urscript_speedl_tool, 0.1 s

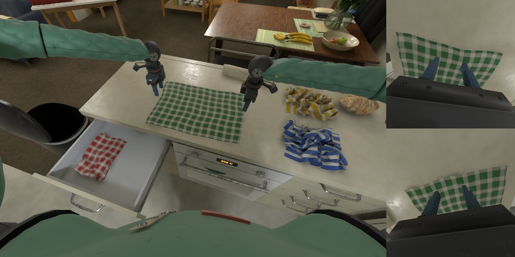R 258 576 543, -1 100 0, -26 0 -97, 53. L -184 575 651, 0 100 0, 26 0 96, 53. Base. Head 0 55. Camera 1577, 0 82 57, 100 0 0

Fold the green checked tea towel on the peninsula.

speedl(in_tool([-0.005, 0.001, 0.077, 0.00, 0.00, 0.00]), a=5) # right
rq_move(132) # right
speedl(in_tool([-0.006, -0.008, 0.077, 0.01, 0.00, 0.09]), a=5) # left
rq_move(132) # left
set_base([0.000, 0.000, 0.00])
set_head([0.00, 0.00])
